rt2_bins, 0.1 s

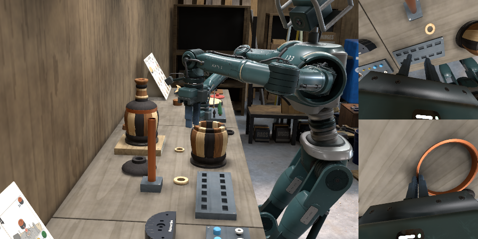R 444 -302 19, 0 0 -100, -49 -87 0, 5. L 465 318 251, 0 0 -100, -49 -87 0, 34. Base. Camera 416 1632 634, 7 -96 -27, -100 -8 2

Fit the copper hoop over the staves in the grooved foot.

0 128 129 138 128 128 125 255 128 128 128 128 128 128 177 128 128 128
